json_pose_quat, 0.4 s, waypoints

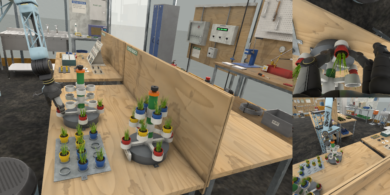R 423 -290 856, 27 -1 -96, 7 100 1, 43, tips 0 -33 176, 30 102 173, 0 33 178, -30 100 173. Camera -15 -1368 1408, 69 62 -37, 69 -72 10
{"arm": {"position": [0.423, -0.290, 0.856], "rotation": [0.138, 0.036, 0.990, -0.001], "gripper": 0.043, "thumb": [0.000, -0.033, 0.176], "index": [0.030, 0.102, 0.173], "middle": [0.000, 0.033, 0.178], "ring": [-0.030, 0.100, 0.173]}}

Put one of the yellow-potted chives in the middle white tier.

{"arm": {"gripper": 0.060, "thumb": [0.000, -0.043, 0.176], "index": [0.030, 0.118, 0.163], "middle": [0.000, 0.040, 0.178], "ring": [-0.030, 0.120, 0.161]}}
